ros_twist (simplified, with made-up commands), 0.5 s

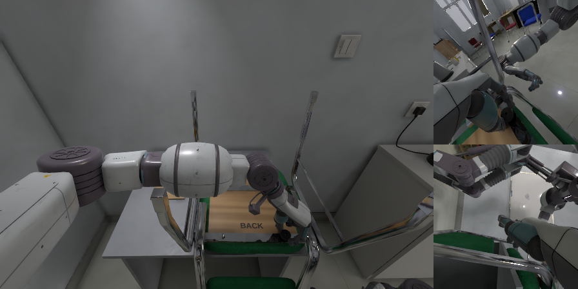R 441 -319 696, 62 69 -37, -61 72 33, 0, tips 83 118 98, 33 101 130, 7 105 137. L 533 -220 839, 0 0 -100, 27 96 0, 2, tips 2 -42 153, 42 -75 154, 9 -55 87. Base. Head 0 35. Camera 226 0 1402, 81 0 -58, 0 -100 0

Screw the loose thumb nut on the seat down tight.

right_twist: {linear: {x: 0.000, y: 0.000, z: 0.000}, angular: {x: 0.00, y: 0.00, z: 0.00}}
right_gripper: {position: 0.000}
right_thumb: {thumb_x: 0.000, thumb_y: 0.000, thumb_z: 0.000}
right_index: {index_x: 0.000, index_y: 0.000, index_z: 0.000}
right_middle: {middle_x: 0.000, middle_y: 0.000, middle_z: 0.000}
left_twist: {linear: {x: 0.000, y: 0.000, z: 0.000}, angular: {x: 0.00, y: 0.00, z: 0.00}}
left_gripper: {position: 0.009}
left_thumb: {thumb_x: 0.038, thumb_y: -0.001, thumb_z: -0.004}
left_index: {index_x: -0.035, index_y: 0.001, index_z: -0.004}
left_middle: {middle_x: 0.000, middle_y: 0.000, middle_z: 0.000}
cmd_vel: {linear: {x: 0.000, y: 0.000}, angular: {z: 0.000}}
head: {pan: 0.00, tilt: 0.00}
